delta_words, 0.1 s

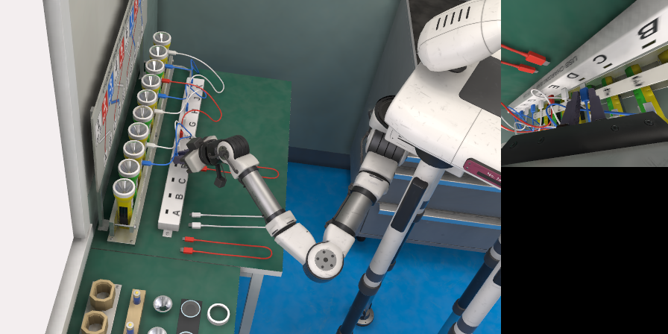R -28 1433 1272, -61 67 42, -57 -1 -82, 17. Base. Camera 2285, 9 75 66, 99 -12 0

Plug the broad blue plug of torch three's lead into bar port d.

R down 6 tipright 1 close 17 B500500500
